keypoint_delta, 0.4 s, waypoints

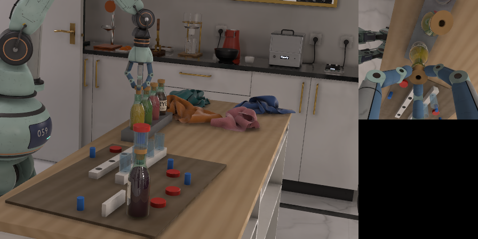R -129 395 2004, -2 100 -2, 91 1 -41, 24, tips 0 -20 145, 17 10 145, -18 10 146. Base. Camera 604, 2 25 97, 100 -6 0

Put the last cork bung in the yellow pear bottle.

R500515500513500494486500506t500514493i482493491m521487488
